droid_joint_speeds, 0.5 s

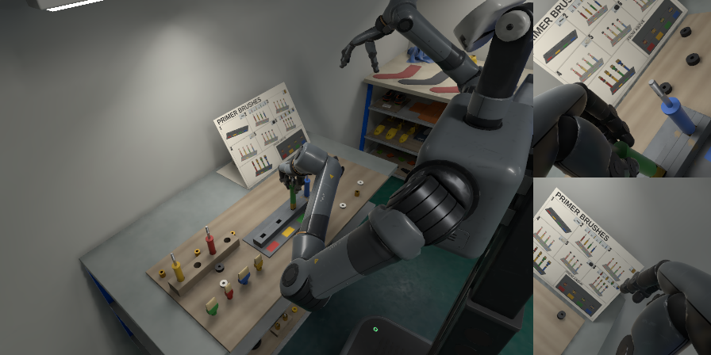R joints 6 76 31 128 79 -97 31, 465 -393 426, 0 0 -100, 100 0 0, 96, tips 17 -13 122, 29 106 123, 6 107 125, -18 107 121. L joints 31 32 -55 120 17 -78 46, 499 -18 137, 4 1 -100, -89 46 -3, 12, tips 17 -31 123, 24 -58 124, 6 -60 124, -13 -42 56. Torso joints 750. Camera 38 711 875, 48 -61 -63, -81 -58 -6

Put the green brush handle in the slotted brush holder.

[0.00, 0.00, 0.00, 0.00, 0.00, 0.00, 0.00, 0.00, 0.000, 0.000, 0.000, 0.000, 0.000, 0.000, 0.000, 0.000, 0.000, 0.000, 0.000, 0.000, -0.03, 0.00, -0.03, -0.04, -0.04, 0.06, 0.00, 1.00, 0.000, 0.000, 0.000, 0.000, 0.000, 0.000, 0.000, 0.000, 0.000, 0.000, 0.000, 0.000, 0.000]
